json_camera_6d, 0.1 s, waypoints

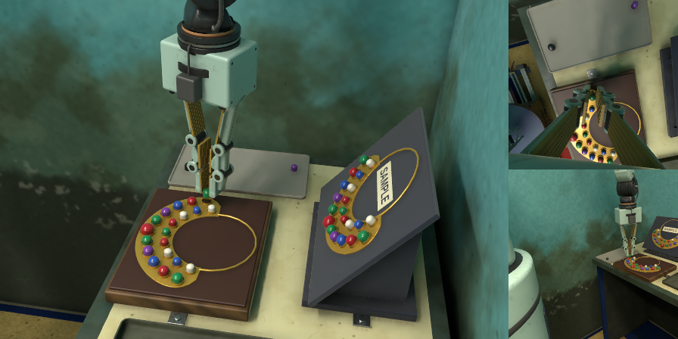R -72 16 1002, -3 83 55, 86 31 -41, 13. Camera 639, 3 -83 -55
{"arm": {"position": [-0.072, 0.016, 1.002], "rotation": [0.515, -0.462, 0.722, 0.857, 0.308, -0.413], "gripper": 0.013}}

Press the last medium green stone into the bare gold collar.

{"arm": {"position": [-0.072, 0.023, 1.007], "rotation": [0.514, -0.460, 0.723, 0.857, 0.306, -0.415], "gripper": 0.000}}
